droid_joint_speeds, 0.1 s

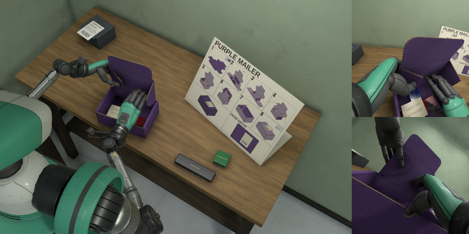R joints 13 16 -50 90 -77 -49 97, 536 -33 882, 80 -1 -60, 60 0 80, 96, tips 15 -11 124, 21 106 124, 4 106 126, -13 106 122, -28 104 102. L joints 28 19 -22 87 56 -54 28, 574 45 951, -4 -74 -67, -100 6 0, 19, tips 14 -32 123, 21 -66 124, 4 -66 124, -12 -65 122, -28 -67 110. Torso joints 331. Base. Camera -189 -500 2103, 50 20 -84, 37 -93 0

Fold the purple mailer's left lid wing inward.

[0.00, 0.00, 0.00, 0.00, 0.00, 0.00, 0.00, 0.00, 0.000, 0.000, 0.000, 0.000, 0.000, 0.000, 0.000, 0.000, 0.000, 0.000, 0.000, 0.000, 0.000, 0.000, 0.000, -0.06, -0.02, 0.02, 0.06, -0.12, 0.06, 0.14, 0.99, -0.004, -0.021, -0.007, 0.000, 0.017, -0.007, 0.000, 0.020, -0.005, 0.000, 0.016, -0.010, 0.000, 0.013, 0.000, 0.000, 0.000, 0.000, 0.00]
